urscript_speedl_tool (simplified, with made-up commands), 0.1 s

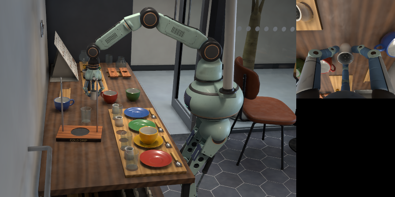R -271 741 1892, 0 100 1, -94 -1 33, 35, tips 0 -26 146, 22 12 146, -22 12 146. Base. Camera 834, 2 37 93, 100 -5 0

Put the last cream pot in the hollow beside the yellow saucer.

speedl(in_tool([0.169, -0.182, -0.030, 0.00, 0.00, 0.00]), a=5)
rq_move(219)
set_thumb([0.000, 0.009, -0.010])
set_index([-0.016, -0.005, -0.010])
set_middle([0.000, 0.000, 0.000])
set_base([0.000, 0.000, 0.00])
